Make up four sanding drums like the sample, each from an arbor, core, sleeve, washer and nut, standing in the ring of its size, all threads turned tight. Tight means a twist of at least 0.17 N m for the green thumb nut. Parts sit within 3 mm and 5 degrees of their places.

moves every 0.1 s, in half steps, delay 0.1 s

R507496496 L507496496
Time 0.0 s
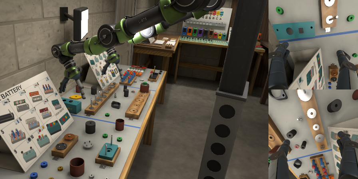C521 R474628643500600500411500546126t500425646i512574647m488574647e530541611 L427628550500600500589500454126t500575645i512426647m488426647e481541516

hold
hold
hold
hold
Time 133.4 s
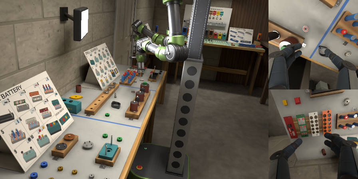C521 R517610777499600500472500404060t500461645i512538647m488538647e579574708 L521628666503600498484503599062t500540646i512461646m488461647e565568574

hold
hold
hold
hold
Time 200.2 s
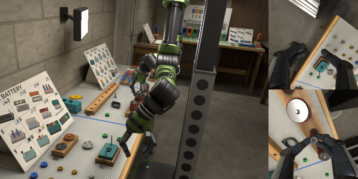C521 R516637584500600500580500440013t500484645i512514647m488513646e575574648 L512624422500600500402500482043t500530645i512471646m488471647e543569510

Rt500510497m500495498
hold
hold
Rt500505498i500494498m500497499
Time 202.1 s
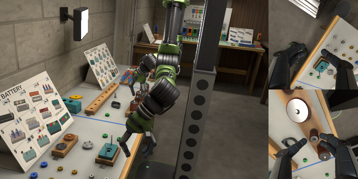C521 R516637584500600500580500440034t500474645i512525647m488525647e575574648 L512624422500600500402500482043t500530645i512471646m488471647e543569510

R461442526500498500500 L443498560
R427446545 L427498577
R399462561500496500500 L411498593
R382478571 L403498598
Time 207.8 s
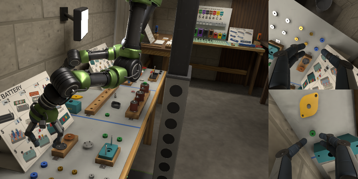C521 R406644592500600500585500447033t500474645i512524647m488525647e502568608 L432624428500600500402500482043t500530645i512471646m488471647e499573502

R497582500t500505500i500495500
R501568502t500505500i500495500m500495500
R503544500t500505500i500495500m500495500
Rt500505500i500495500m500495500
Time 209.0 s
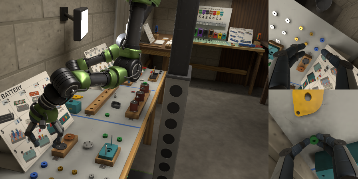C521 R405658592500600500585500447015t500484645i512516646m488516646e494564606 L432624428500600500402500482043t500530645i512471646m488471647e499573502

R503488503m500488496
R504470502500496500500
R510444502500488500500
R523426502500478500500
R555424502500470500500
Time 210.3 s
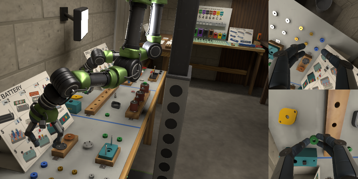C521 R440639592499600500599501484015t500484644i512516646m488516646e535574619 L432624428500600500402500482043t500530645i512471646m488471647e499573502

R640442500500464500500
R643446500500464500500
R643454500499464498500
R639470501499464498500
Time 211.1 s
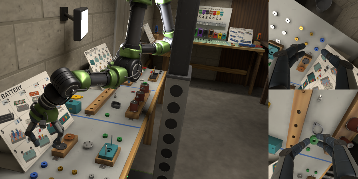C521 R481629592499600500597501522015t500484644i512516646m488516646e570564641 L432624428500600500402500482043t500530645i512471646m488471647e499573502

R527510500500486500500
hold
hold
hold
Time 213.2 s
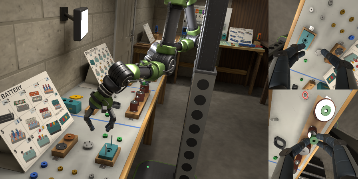C521 R527630622499600500595501531015t500484645i512516646m488515646e614562676 L475624459500600500402500482043t500530645i512471646m488471647e541573532

hold
hold
hold
hold
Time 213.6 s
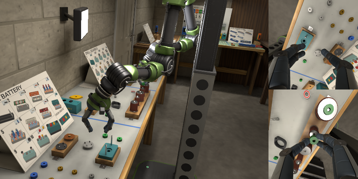C521 R526630622499600500595500531015t500484645i512516646m488515646e614562675 L474624458500600500402500482043t500530645i512471646m488471647e541573532

hold
hold
hold
hold
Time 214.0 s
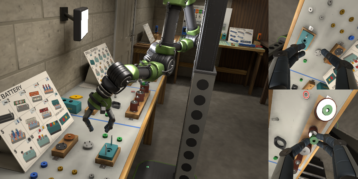C521 R527630622499600500595501531015t500484645i512516646m488515646e614562676 L474624458500600500402500482043t500530645i512471646m488471647e541573532

hold
R500500500
hold
hold
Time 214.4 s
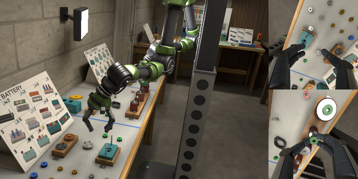C521 R527630622499600500595501531015t500484645i512516646m488515646e614562675 L475624458500600500402500482043t500530645i512471646m488471647e541573532

hold
R500510503
R498520507
R498522507
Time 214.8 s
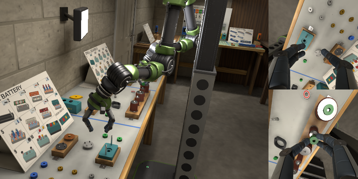C521 R526631622500600500595500531015t500484645i512516646m488515646e614562675 L474624458500600500402500482043t500530645i512471646m488471647e541573532

hold
R500510503
R500508500
R500510500
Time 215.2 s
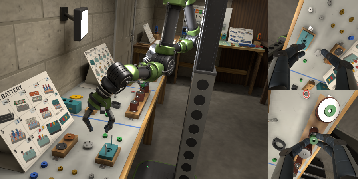C521 R526634622499600500595500531015t500484645i512516646m488515646e614562674 L474624458500600500402500482043t500530645i512471646m488471647e541573532

R500510500
hold
hold
hold
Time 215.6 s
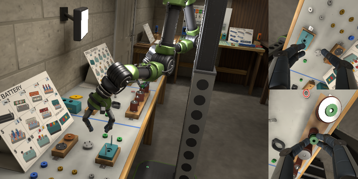C521 R526635622499600500595500531015t500484645i512516646m488515646e614562674 L474624458500600500402500482043t500530645i512471646m488471647e541573532

L511500519500514500500t500497500i500503500m500504500
L523502538500528500500t500496500i500504500m500505500
L538504565500540500500i500504500
L548506583500544500500i500502500
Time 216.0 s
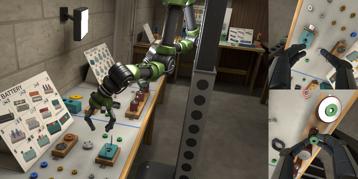C521 R526635622500600500595500531015t500484645i512516646m488515646e614562674 L477624462500600500400500492036t500527645i512474646m488475647e543574535

L554506596500546500500t500499500i500502500
L557508602500546500500t500496499i500503499m500504499
L558508603500546500500t500499500i500501500m500500501
L558510603501546502500t500496500i500502500m500503500
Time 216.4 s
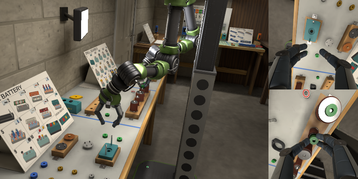C521 R526635622500600500595500531015t500484645i512516646m488515646e614562674 L484625475500600499401500514031t500525645i512476646m488477646e548574543

L557514599501546502500t500501501i500499501m500498500
L555518593503546500500m500499500
L544522575502546499500
L533524556502544499500
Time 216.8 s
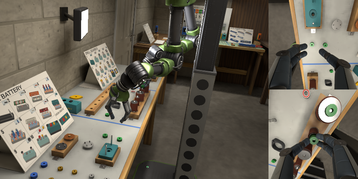C521 R526635622500600500595500531015t500484645i512516646m488515646e614562674 L493628491499600499407500537032t500525645i512476647m488476647e556573555

L519520534500534500500
hold
L504506507
hold
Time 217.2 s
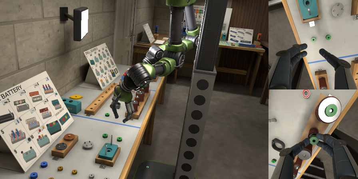C521 R526635622499600500595500531015t500484645i512516646m488515646e614562674 L496630496500600499415500553032t500525645i512476647m488476647e559572559

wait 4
L500502497
hold
hold
L499500498
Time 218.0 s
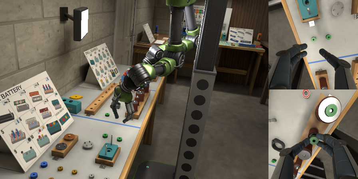C521 R526635622500600500595500531015t500484645i512516646m488515646e614562674 L496631496500600500415500553032t500525645i512476647m488476647e559572559

hold
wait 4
L500524500502500499500
L497552500
L497584500
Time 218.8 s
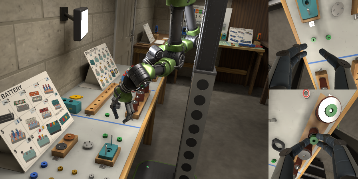C521 R526635622499600500595500531015t500484645i512516646m488515646e614562674 L496631496500600500415500553032t500525645i512476647m488476647e558572558

L497602500
L498608501
L498604501t500496500i500504500m500505500
L501588502t500495500i500505500
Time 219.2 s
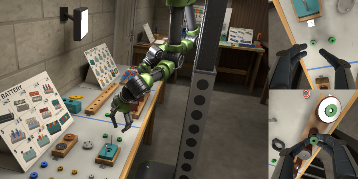C521 R526635622499600500595500531015t500484645i512516646m488515646e614562674 L495645496500600500415500553032t500525645i512476647m488476647e557573556

L501570502t500495500i500505500m500505500
L500544500t500495500i500505500m500505500
Lt500495500i500505500m500505500
Lt500495500i500505500m500505500
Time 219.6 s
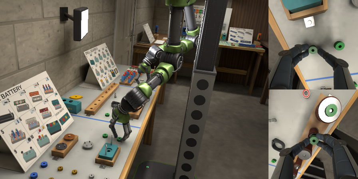C521 R526635622500600500595500531015t500484645i512516646m488515646e614562674 L495657496500600500415500553021t500520645i512481647m488481647e555573554

Lt500501500i500505500m500501500
Lt500496499i500503499m500504499
Lt500490496i500507497m500508497
L501504502t500484493i500511495m500512495
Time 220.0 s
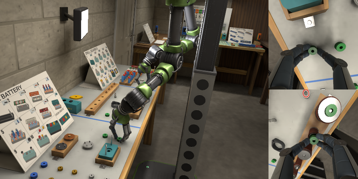C521 R526635622499600500595501531015t500484645i512516646m488515646e614562674 L495658496500600500415500553018t500518646i512484647m488483647e555573553

Lt500483493m500513495
Li500511496m500512496
Lt500485494
L501500502
L501488502
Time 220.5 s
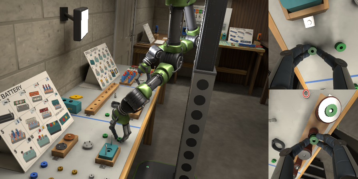C521 R526635622499600500595500531015t500484645i512516646m488515646e614562674 L495658496500600500415500553015t500516644i512484646m488484646e555573553

L501470502502502499500
L500440500500506500500
L500414500500510500500t500491497i500508497m500508497
L495386504500512500500
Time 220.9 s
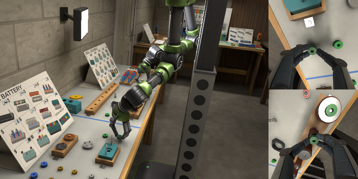C521 R526635622500600500595500531015t500484645i512516646m488515646e614562674 L495653496500600500416500554015t500516644i512484646m488484646e556573554

L488370511500514500500t500490497i500509497m500509497
L468372530500514500500t500488495i500510496m500510496
L445390553502514499500t500486495i500512496m500511496
L421426577502514499500t500485494m500512496
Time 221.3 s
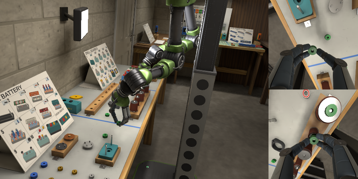C521 R526635622499600500595500531015t500484645i512516646m488515646e614562674 L492634498500600500420500560015t500516645i512484646m488484646e558573556

L406458596503514500500
L403482611501514502500t500486494i500512495
L409494624501514502500
L424498635501514502500
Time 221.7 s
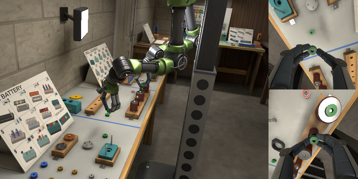C521 R526635622500600500595500531015t500484645i512516646m488515646e614562674 L477627514501600499425501567015t500516644i512484646m488484647e561573551

L440500645501514502500
L461500650501512502500
L479500656503512503500
L496500657503514503500
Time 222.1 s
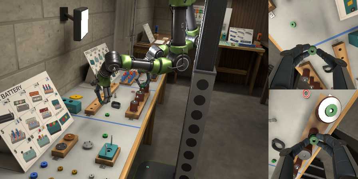C521 R526635622500600500595500531015t500484645i512516646m488515646e614562674 L469627534501600499430501571015t500516644i512484646m488484647e563573547

L510500658504514502500
L525500656503514500500
L538500653503514500500
L558502643503514500500
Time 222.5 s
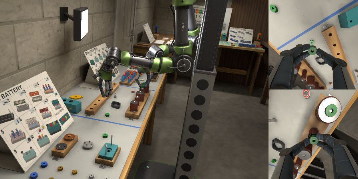C521 R526635622500600500595500531015t500484645i512516646m488515646e614562674 L470627558501600499435501576015t500516644i512484646m488484647e567572542

L580502629503514500500
L606500604503514500500
R502500499500500500500 L628500580501514502500
L644500555501514502500
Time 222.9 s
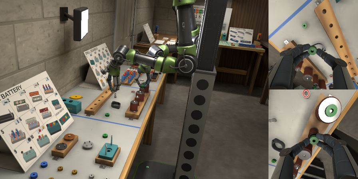C521 R526635623500600500595500531015t500484645i512516646m488515646e614562674 L484627579500600500442501581015t500516644i512484646m488484647e574570531

L651502536503514500500
L649506519503514500500
R500500500 L638512510502514499500
L609524503502514499500
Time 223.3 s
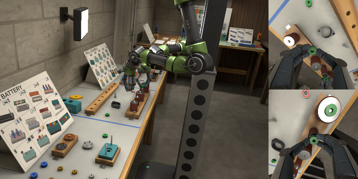C521 R526635622500600500595500531015t500484645i512516646m488515646e614562674 L504627583500600500447500585015t500516644i512484646m488484647e581565519

L578532501502514499500
L544530502
hold
Lt500487495i500513495m500513495
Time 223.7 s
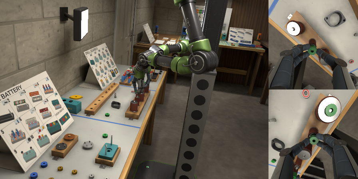C521 R526635622500600500595500531015t500484645i512516646m488515646e614562674 L516632584500600500453500588015t500516644i512484646m488484647e581560505

L503502500
hold
hold
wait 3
L501504502
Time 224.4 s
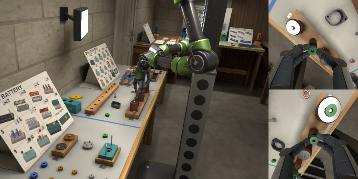C521 R526635622500600500595500531015t500484645i512516646m488515646e614562674 L517632584500600501453500588015t500516644i512484646m488484646e581560505

L500508503498500501500
L500512503
L498512501
L500512500
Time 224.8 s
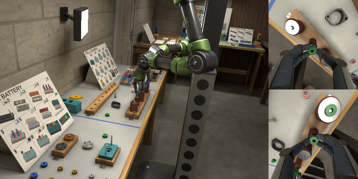C521 R526635622500600500595500531015t500484645i512516646m488515646e614562674 L517633584500600500453500588015t500516644i512484646m488484646e580560504

L500512500
hold
hold
Lt500492498i500509497m500509497
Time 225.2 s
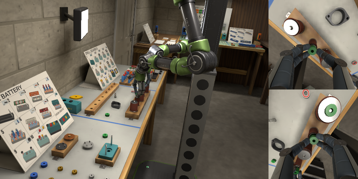C521 R526635622500600500595500531015t500484645i512516646m488515646e614562674 L517635584500600500453500588015t500516645i512484646m488484646e580560505

hold
Lt500491497
Lt500489496i500510497m500510497
R500502500500504500500t500513495m500487494 L500502500500504500500t500487495i500511496m500511496
R501502502500530500500 L502502499499530498500t500486495
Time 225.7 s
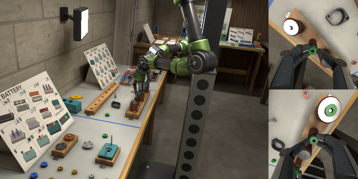C521 R526635622500600500595500531015t500484645i512516646m488515646e614562674 L517635584500600500453500588015t500517645i512484646m488485646e580560505

R501502502499558498500t500512496m500487495 L502502499499558498500t500487495
R498500501500584500500 L500502500500584500500t500489496i500510497m500509497
R498500501500610500500i500490497m500488496 L501502502500610500500t500488495i500511496m500510496
R498500501501632502500m500489496 L501502502502632499500
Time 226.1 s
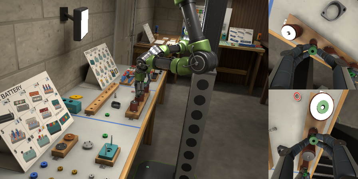C521 R526635623501600500600499495015t500483645i512515646m488515646e608564677 L517635584500600498487502599015t500517645i512485646m488485646e583562511

R498500501501648502500 L501502502502648499500
R498502501501654502500 L501500502503656497500
R498500501503658500500 L501500502503658497500
R500500500503652500500t500510496i500492497m500491496 L502500499502654496500t500490497i500508497m500508497
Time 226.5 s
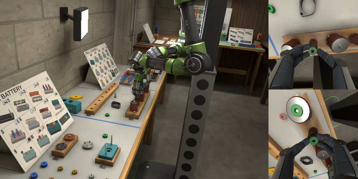C521 R526635623500600498575499434015t500483645i512515646m488515646e600567674 L517635584498600499552502585015t500517645i512485646m488485646e580566519

R500500500504616499500t500504499i500497499m500496499 L502500499502616496500t500496499i500503499m500503499
R500500500504566499500t500499500i500501500m500501500 L500500500499566496500t500501500i500499500m500499500
R500500500502492499500t500498500i500502500m500502500 L500500500499492496500t500502500i500498500m500498500
R500500500502428499500t500497500i500503500m500503500 L500500503499428498500t500503500i500497500m500497500
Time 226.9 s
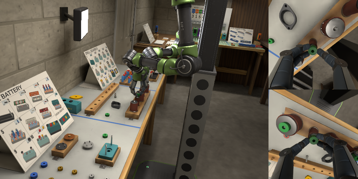C521 R526635623499600500527500404018t500482645i512517646m488516646e593571666 L517635584499600500590501543018t500518645i512483646m488484646e571570525

R500498500500380500500t500496500i500503500m500504500 L501498502500382500500t500503500i500497500m500497500
R502496499500358500500m500503500 L501496502500358500500
R502496499500350500500i500502500 L502496499501350502500i500498500m500498500
R502496499500348500500m500501500 L500496500501348502500t500501500i500498500m500498500
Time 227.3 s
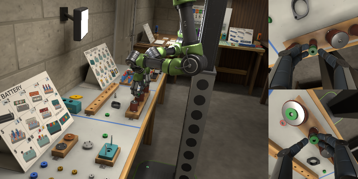C521 R526635623501600500575499434025t500478645i512520646m488520646e597569672 L517635584500600499552501585024t500522645i512480646m488481646e577567522

R500496497500360503500m500501500 L500496500501360502500i500498500
R499496498498374504500i500501500m500502500 L498496501503374503500t500501500m500498500
R497496497498390504500t500503500i500497500m500498500 L498496501504390505500t500497500i500503500m500502500
R496498498498422504500t500505500i500495500m500496500 L497498503505422503500t500495500i500504500m500504500
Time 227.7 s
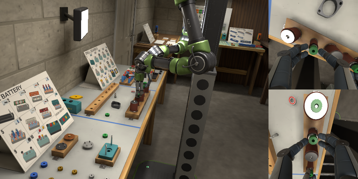C521 R527635622502600501600498501027t500477645i512521647m488521646e607564676 L517635583501600497481503598027t500522645i512479646m488479646e582562512

R496500498498458504500 L498500504505458503500i500504500
R497504500497508503500t500504500i500496500m500496500 L498502501503508503500t500501500i500504500m500504500
R501504502498550501500t500502499i500498499m500499500 L500504500500550500500t500499499i500501500m500499500
R501504502498582501500t500505498i500495498m500497499 L500504500500582500500t500493498i500504499m500503499
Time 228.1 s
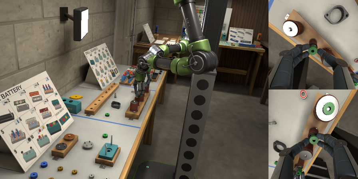C521 R526635622500600500598500517018t500482645i512517647m488517646e611563675 L517635584500600499466501594020t500520645i512483646m488483646e582561507

R498502501500610500500t500509496i500493497m500494498 L501502502500610500500t500488496i500507498m500507498
R497502503500632500500t500511496i500493498m500493498 L503500503502632499500t500486495i500508497m500509497
R498500501501646502500t500512495i500492497m500493497 L504500502502646499500t500488495
R500500500501654502500 L503500500503654497500t500487495i500508497m500509497
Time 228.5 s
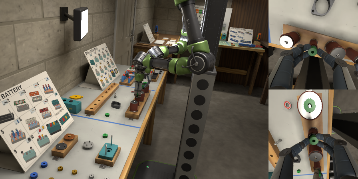C521 R526635623501600499594498466016t500483644i512516646m488516646e605565676 L517636584499600498517502599015t500517644i512485646m488484646e583563515

R500500500504656502500i500491497m500492497 L503500500503656497500m500510497
R500498500503652500500t500509497i500493498m500494498 L502500499502652496500t500490497i500506498m500508498
R500498500503614500500t500503499i500497499m500498499 L502498499500616497500t500496499i500502499m500503499
R500498500503564500500t500499500i500501500m500501500 L502498499499566496500t500501500i500499500m500499500
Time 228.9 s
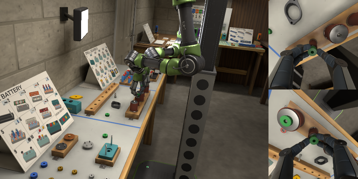C521 R526635623500600499540499408016t500484644i512516646m488516645e595570669 L517636584499600500583501556015t500517644i512485646m488483646e574568523

R502498499502490499500t500498500i500502500m500502500 L502498499499490498500t500502500i500498500m500498500
R500498497502426499500t500497500i500503500m500503500 L500498500499424498500t500503500i500497500m500497500
R500498497500378500500 L500498500500378500500
R500496497500356500500 L501496502500356500500
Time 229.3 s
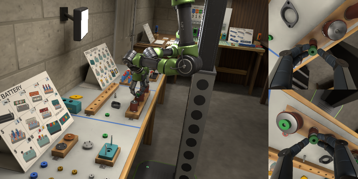C521 R526635623500600500551500414022t500480644i512519646m488519646e595570669 L517635584500600499576501566022t500520645i512482646m488480646e574568524

R502496499500346500500 L503496500500348500500
R502494499498346501500t500499500i500501500m500501500 L500496500501346502500
R500496500500358503500t500498501m500502501 L500496500501358502500t500501500i500498500m500499500
R499496498498372504500 L498496501503372503500
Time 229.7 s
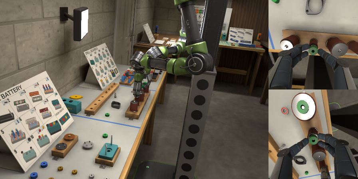C521 R526635622502600500595498468024t500479645i512520646m488520646e602567675 L517635584501600498516502599023t500521645i512481646m488480646e581565518

R497498497498388504500t500501501i500498501m500498501 L498496501504388505500t500498501i500502501m500502501
R496498498497420505500t500504500i500496500m500496500 L497498503504420505500t500496501i500503501m500504501
R496500498498456504500t500505500i500496500m500495500 L498500504505456503500i500504500m500505500
R497502500497508503500t500501500i500499500m500499500 L498502501503508503500t500499499i500501499m500501499
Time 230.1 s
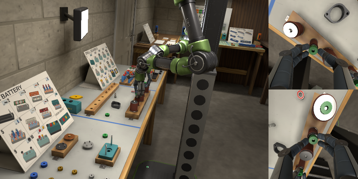C521 R526635622500600501597499525020t500481645i512518646m488518647e612563675 L517635584501600499459501591020t500519646i512482647m488482647e580561506

R500504500498550501500t500505498i500496499m500496499 L500504500501550502500t500495497i500504498m500503498
R500502503498582501500t500510496i500492497m500492497 L500502500500584500500t500491496i500507498m500505498
R498502501500610500500t500509497m500493498 L501502502500610500500i500506498
R498500501501632502500t500510497m500494498 L503500503502632499500t500491497i500506498m500506498
